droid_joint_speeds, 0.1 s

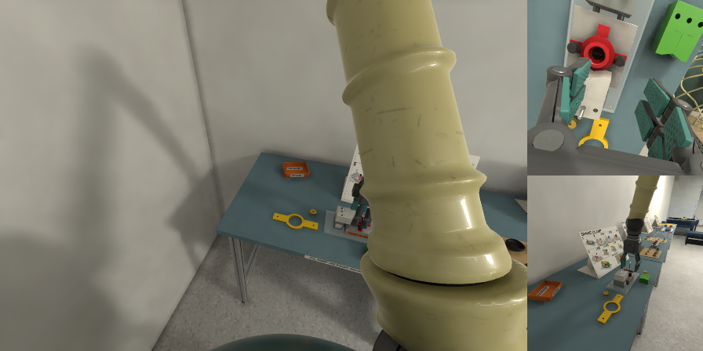R joints 139 5 -44 129 59 -28 38, 450 -541 115, 1 -1 -100, -76 65 -1, 66. Torso joints 688. Base. Camera 129 -34 698, 72 -30 -63, -39 -92 0

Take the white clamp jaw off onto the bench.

[-0.12, -0.18, 0.01, -0.24, -0.11, -0.25, 0.32, 0.41, 0.000, 0.000, 0.000, 0.00]
